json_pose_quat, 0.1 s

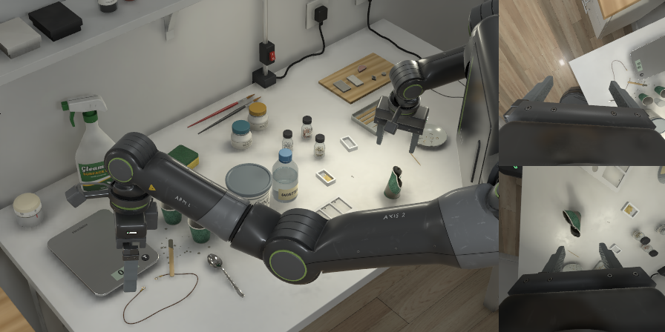R 202 -487 141, 2 -18 -98, 97 -25 6, 66. L 689 96 338, 11 14 -98, 28 -96 -10, 110. Camera 373 1011 1386, 9 -74 -66, -100 -10 -2
{"right": {"position": [0.202, -0.487, 0.141], "rotation": [0.076, 0.790, 0.607, -0.048], "gripper": 0.066}, "left": {"position": [0.689, 0.096, 0.338], "rotation": [0.062, -0.987, -0.136, -0.067], "gripper": 0.110}}

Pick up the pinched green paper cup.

{"right": {"position": [0.192, -0.491, 0.124], "rotation": [0.029, 0.885, 0.462, -0.050]}}
